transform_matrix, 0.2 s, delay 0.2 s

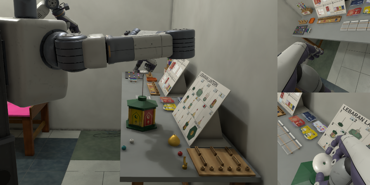R 600 -75 272, 14 36 -92, 94 -34 0, 29, tips 17 17 108, 16 78 108, 6 45 63, -10 43 56, -22 42 51. L 503 368 404, 0 0 -100, -100 0 0, 96, tips 15 12 123, 21 -106 124, 4 -106 125, -13 -107 122, -28 -104 102. Base. Camera -420 -868 528, 75 60 -27, 63 -77 4
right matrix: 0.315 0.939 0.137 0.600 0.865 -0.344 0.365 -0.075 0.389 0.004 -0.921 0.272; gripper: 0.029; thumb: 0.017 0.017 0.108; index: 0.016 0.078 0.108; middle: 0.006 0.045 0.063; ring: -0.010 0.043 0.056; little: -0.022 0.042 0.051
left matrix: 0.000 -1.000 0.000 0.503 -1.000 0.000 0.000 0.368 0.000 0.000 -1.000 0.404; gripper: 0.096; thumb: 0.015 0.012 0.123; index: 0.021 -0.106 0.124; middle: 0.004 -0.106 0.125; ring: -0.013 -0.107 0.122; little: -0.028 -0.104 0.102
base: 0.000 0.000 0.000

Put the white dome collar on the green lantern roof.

right matrix: 0.317 0.939 0.132 0.599 0.870 -0.344 0.354 -0.074 0.378 0.003 -0.926 0.264; gripper: 0.014; thumb: 0.017 0.027 0.104; index: 0.018 0.067 0.104; little: -0.022 0.042 0.052
